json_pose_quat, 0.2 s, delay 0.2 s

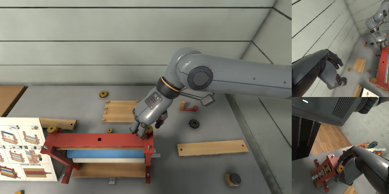R 324 -14 287, 0 0 -100, -52 85 0, 37, tips 17 20 124, 26 74 125, 6 74 124, -13 40 67. L 371 350 586, 1 -1 -100, -82 57 -1, 37, tips 16 -20 123, 26 -73 125, 6 -74 124, -13 -40 67. Base. Head 0 50. Camera 127 0 681, 64 0 -77, 0 -100 0
{"right": {"position": [0.324, -0.014, 0.287], "rotation": [0.000, 0.272, -0.962, -0.001], "gripper": 0.037, "thumb": [0.017, 0.020, 0.124], "index": [0.026, 0.074, 0.125], "middle": [0.006, 0.074, 0.124], "ring": [-0.013, 0.040, 0.067]}, "left": {"position": [0.371, 0.350, 0.586], "rotation": [0.003, -0.461, 0.887, -0.006], "gripper": 0.037, "thumb": [0.016, -0.020, 0.123], "index": [0.026, -0.073, 0.125], "middle": [0.006, -0.074, 0.124], "ring": [-0.013, -0.040, 0.067]}, "base": [0.000, 0.000, 0.000], "head": [-0.002, 0.881]}

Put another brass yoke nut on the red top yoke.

{"right": {"position": [0.323, -0.014, 0.319]}, "left": {"position": [0.380, 0.334, 0.545], "rotation": [0.005, -0.406, 0.914, -0.003], "gripper": 0.040, "thumb": [0.016, -0.018, 0.123], "index": [0.026, -0.075, 0.125]}}
